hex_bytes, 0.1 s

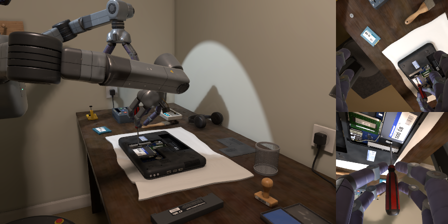R -114 287 994, -43 80 42, -69 1 -72, 12, tips 22 -16 176, 22 15 176, -22 19 176, -22 -19 176. L -235 101 1282, 0 100 0, 98 0 -21, 151, tips 22 88 176, 22 -88 176, -22 -88 176, -22 88 176. Camera 1194, 0 25 97, 100 1 0

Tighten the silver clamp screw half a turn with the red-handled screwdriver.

8018197FF88B8058B8EC6800800800800800800800800800800800800800800800800800800000800800800800800800800800800800800800
